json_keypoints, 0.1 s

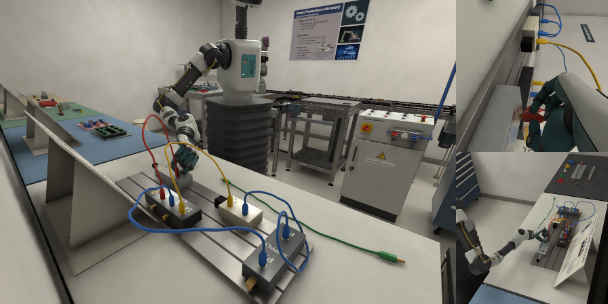R 426 -500 62, 37 -72 -59, 92 34 16, 2, tips 11 35 107, 19 58 109, 7 46 63, -10 43 56, -22 42 51. Base. Camera 1034 -638 385, -81 44 -38, 47 88 0
{"arm": {"points": [381.8, -413.2, 132.4, 416.2, -503.3, 60.2, 436.4, -495.8, 63.8], "thumb": [11.0, 34.8, 106.7], "index": [18.5, 57.6, 108.9], "middle": [6.6, 45.5, 62.7], "ring": [-9.7, 42.8, 55.8], "little": [-21.7, 41.8, 50.8]}, "base": [0.0, 0.0, 0.000]}

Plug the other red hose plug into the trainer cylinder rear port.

{"arm": {"points": [381.5, -417.4, 119.5, 416.9, -506.2, 46.2, 435.8, -499.2, 49.8], "thumb": [21.6, 61.9, 86.9], "index": [24.4, 31.5, 88.5], "middle": [6.6, 45.5, 62.8], "ring": [-9.9, 42.8, 55.5], "little": [-21.7, 42.3, 50.4]}, "base": [0.0, -0.1, 0.000]}
